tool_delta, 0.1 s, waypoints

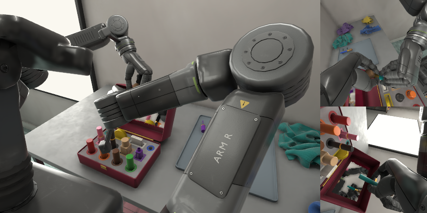R -95 346 549, 49 52 70, -82 -1 57, 5, tips 15 32 124, 16 59 126, 7 45 63, -10 43 56, -22 42 51. L -83 308 566, -19 93 -32, -94 -7 35, 6, tips 15 -34 124, 24 -55 125, 6 -55 126, -9 -40 60, -21 -40 54. Base. Camera 559, 0 53 85, 100 0 0

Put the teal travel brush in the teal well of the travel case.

R504497479500500500509t500492500i499509500m500499504r500498504l501498502 L500500500500500500494t501491497i499504499m501504498r500499497l500499498 B500500500
